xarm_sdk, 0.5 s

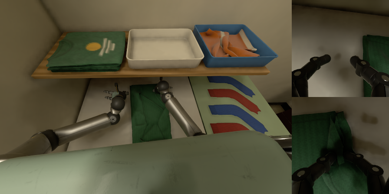R 593 -173 775, 46 -8 -89, -9 -100 4, 13, tips 0 -17 145, 23 103 129, 0 13 147, -23 103 129. L 563 140 850, 76 11 -64, 7 -99 -8, 34, tips 0 27 145, 23 -103 129, 0 -25 146, -23 -102 129. Base. Head -6 59. Camera 122 -7 1486, 51 -6 -86, -11 -99 0
right.set_servo_cartesian([593.5, -172.7, 774.9, 177.3, -27.6, -3.8])
right.set_gripper_position(87)
right.move_thumb(0.0, -17.2, 145.1)
right.move_index(23.0, 102.6, 129.3)
right.move_middle(0.0, 13.4, 147.0)
right.move_ring(-23.0, 102.6, 129.2)
left.set_servo_cartesian([562.6, 139.6, 849.6, -172.8, -49.6, -1.2])
left.set_gripper_position(230)
left.move_thumb(0.0, 26.8, 145.0)
left.move_index(23.0, -102.6, 129.2)
left.move_middle(0.0, -25.0, 146.4)
left.move_ring(-23.0, -102.3, 129.5)
base.move(0.0, 0.0, 0.0)
head.move(-6.3, 58.8)

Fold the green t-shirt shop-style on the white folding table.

right.set_servo_cartesian([593.5, -175.9, 774.8, 175.1, -27.4, -2.7])
right.set_gripper_position(2)
right.move_thumb(0.0, -7.8, 144.8)
right.move_index(23.0, 102.6, 129.5)
right.move_middle(0.0, 2.4, 146.5)
right.move_ring(-23.0, 102.9, 129.4)
left.set_servo_cartesian([562.6, 139.5, 849.7, -172.7, -49.6, -1.3])
left.set_gripper_position(231)
left.move_thumb(0.0, 26.9, 144.9)
left.move_index(23.0, -102.6, 129.3)
left.move_middle(0.0, -25.1, 146.3)
left.move_ring(-23.0, -102.5, 129.3)
base.move(0.1, -0.1, 0.0)
